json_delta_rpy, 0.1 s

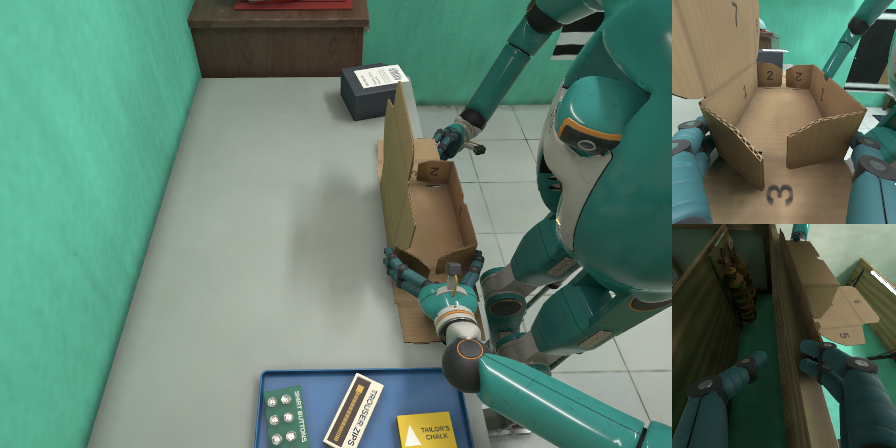R 274 -248 760, 59 80 12, -8 -8 99, 35, tips 0 -27 146, 12 26 147, -12 25 146. L 331 85 831, 2 -97 -25, -100 -1 -1, 126, tips 0 77 144, 12 -80 142, -12 -80 142. Base. Camera 514 585 1500, -1 -65 -76, -100 2 0

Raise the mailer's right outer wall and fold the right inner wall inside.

{"right": {"position": {"x": 1.6, "y": 0.6, "z": 15.6}, "rotation": {"roll": -2.3, "pitch": 1.6, "yaw": 1.1}}}
